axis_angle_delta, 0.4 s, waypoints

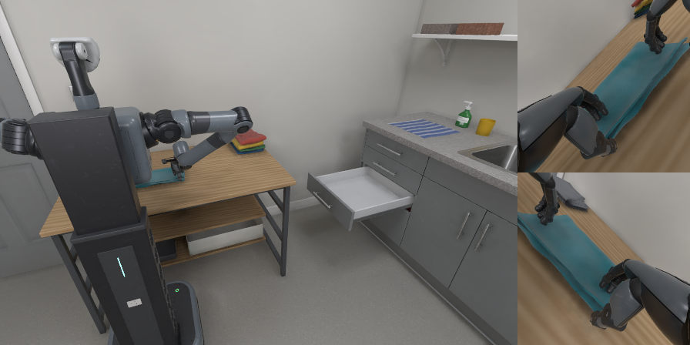R 403 -229 818, 5 -1 -100, 98 20 4, 46, tips 17 16 124, 26 78 124, 6 78 125, -15 78 121. L 409 4 818, 4 -2 -100, -95 31 -5, 45, tips 17 -16 123, 26 -78 125, 6 -78 124, -15 -78 121. Base. Camera -920 -238 1515, 83 -28 -48, -33 -94 -1

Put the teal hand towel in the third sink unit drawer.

right position: 0.3 0.0 -1.5; rotation: 0.24 -0.97 0.00 5.5; gripper: 4.6; thumb: 0.0 0.0 0.0; index: 0.0 0.0 0.0; middle: 0.0 0.0 0.0; ring: 0.0 0.0 0.0
left position: 0.4 0.0 -1.5; rotation: -0.29 -0.96 0.00 5.2; gripper: 4.6; thumb: 0.0 0.0 0.0; index: 0.0 0.0 0.0; middle: 0.0 0.0 0.0; ring: 0.0 0.0 0.0
base: 0.0 0.0 0.0
